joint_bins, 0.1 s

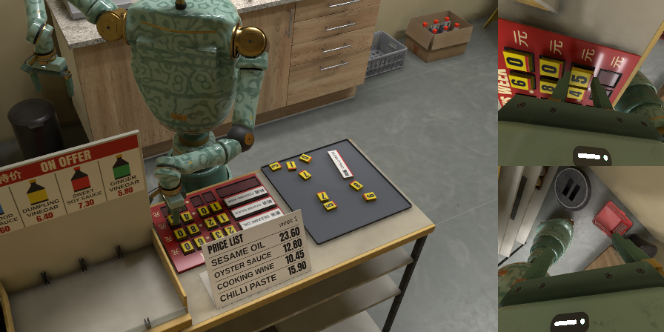R joints 22 125 -21 138 -89 77 -170, 273 -388 1100, 0 0 -100, 0 -100 0, 110. L joints 44 6 -40 75 74 -128 34, 503 91 847, 0 0 -100, -76 -64 0, 39. Torso joints 370. Base. Camera 1574 554 2140, -72 -15 -68, -22 97 3

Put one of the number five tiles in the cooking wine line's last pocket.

128 128 128 128 128 128 128 255 128 128 127 126 126 131 125 67 128 128 128 128
